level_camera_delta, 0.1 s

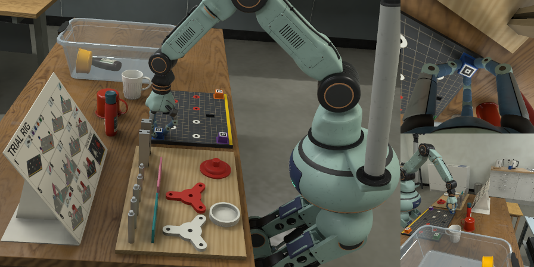R -73 826 1352, -2 100 -1, -100 -2 -1, 28, tips 0 -20 146, 20 11 147, -20 12 147. Base. Camera 862, 4 52 85, 100 -8 0

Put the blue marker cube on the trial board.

R500502500500500501485t500509496i483493493m517493493 B500500500
